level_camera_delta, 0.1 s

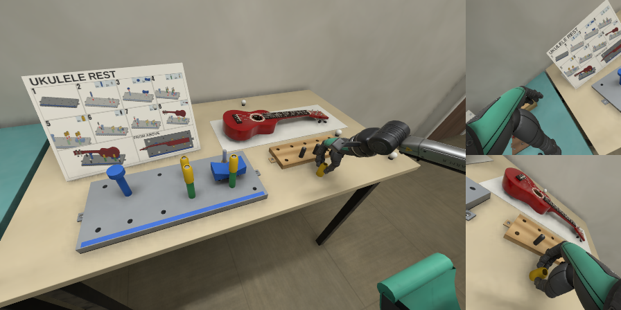R 318 433 425, 0 100 -1, -18 1 98, 17, tips 15 29 124, 24 61 125, 6 62 126, -10 40 63, -21 40 57. L -526 147 139, 1 100 0, 34 0 -94, 96, tips 15 12 123, 21 -106 124, 4 -106 125, -13 -107 122, -28 -104 102. Base. Head -20 36. Camera 473, 3 68 73, 100 -4 0

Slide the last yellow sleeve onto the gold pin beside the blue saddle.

R500500500500500500485t500509498i499497499m500495498r500500498l500500498 B500500500
